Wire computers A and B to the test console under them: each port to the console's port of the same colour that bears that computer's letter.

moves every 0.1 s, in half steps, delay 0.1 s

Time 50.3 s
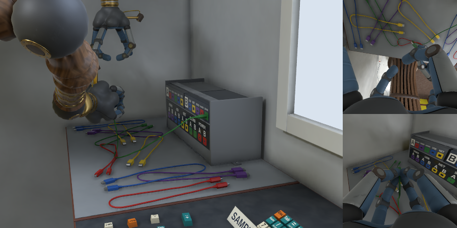C514 R458562542527517595565570469001t500489679i510501679m500510679r488500679e462502384 L453529565501600500596499473021t500520663i646500658m500480663r354500657e411456466

Le516496526
hold
hold
hold
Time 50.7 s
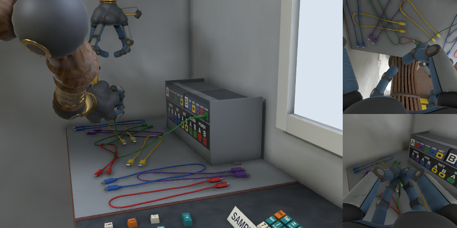C514 R458562542527517595565570469001t500489679i510501679m500510679r488500679e462502384 L451528566500600500596500473021t500520663i646500658m500480663r354500657e410455466

hold
hold
R497500497 L497500497
hold
L499500496
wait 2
R503506489501510499500 L502488484500498500500
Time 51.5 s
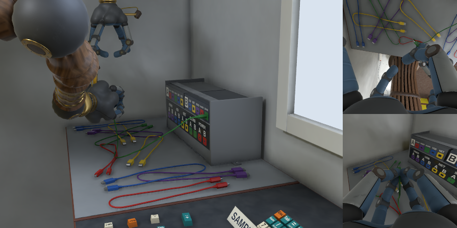C514 R457562542527517595565570469001t500489679i510501679m500510679r488500679e462502384 L451527566500600500596500473021t500520663i646500658m500480663r354500657e410455466

R510512479503522497500 L505476470500492500500t500501500m500499500
R518518469506538497500t500510494i485499491r516500491 L508474453501474501500
R523524464507550496500m500484490 L513478444501454501500e492502489
R528528460506558494500 L513488441500442500500e493504490
